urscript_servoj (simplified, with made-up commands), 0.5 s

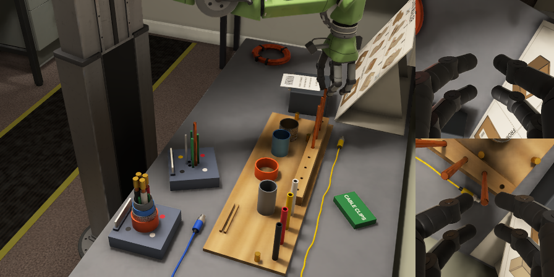R joints -40 35 24 34 38 -115 -62, 514 168 968, 0 0 -100, -76 65 0, 20, tips 18 -18 146, 18 18 147, -18 18 147, -18 -17 147. L joints 54 37 -28 101 124 143 -75, 354 575 957, 0 -1 -100, 82 58 0, 15, tips 18 16 147, 18 -15 147, -18 -15 147, -18 15 147. Torso joints 846. Base. Camera 841 -904 1626, -44 66 -61, 83 55 0
right: servoj([-0.6989, 0.6056, 0.4271, 0.5979, 0.6621, -1.9998, -1.0784])
right: rq_move(215)
right: set_thumb([0.018, -0.018, 0.146])
right: set_index([0.018, 0.018, 0.147])
right: set_middle([-0.018, 0.018, 0.147])
right: set_ring([-0.018, -0.017, 0.147])
left: servoj([0.9475, 0.6502, -0.4808, 1.7554, 2.1676, 2.4965, -1.3129])
left: rq_move(225)
left: set_thumb([0.018, 0.016, 0.147])
left: set_index([0.018, -0.015, 0.147])
left: set_middle([-0.018, -0.015, 0.147])
left: set_ring([-0.018, 0.015, 0.147])
set_torso([0.846])
set_base([0.000, 0.000, 0.0000])

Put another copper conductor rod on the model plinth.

right: servoj([-0.6989, 0.6040, 0.4286, 0.5995, 0.6625, -2.0005, -1.0777])
right: rq_move(241)
right: set_thumb([0.018, -0.011, 0.146])
right: set_index([0.018, 0.010, 0.147])
right: set_middle([-0.018, 0.010, 0.147])
right: set_ring([-0.018, -0.010, 0.147])
left: rq_move(224)
left: set_thumb([0.018, 0.016, 0.146])
left: set_index([0.018, -0.016, 0.147])
left: set_middle([-0.018, -0.016, 0.147])
left: set_ring([-0.018, 0.016, 0.147])
